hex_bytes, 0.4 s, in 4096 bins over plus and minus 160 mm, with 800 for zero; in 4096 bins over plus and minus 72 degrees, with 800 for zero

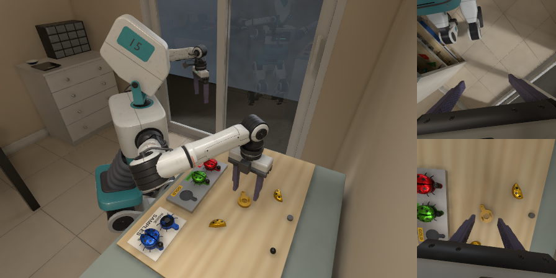R 124 601 533, 0 100 1, 82 1 -57, 66. L -47 583 1255, 0 100 0, -42 0 91, 128. Base. Camera 672, 0 58 81, 100 1 0

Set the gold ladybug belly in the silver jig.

7FD80784C8017FA7F27C2800800800800800800000800800800
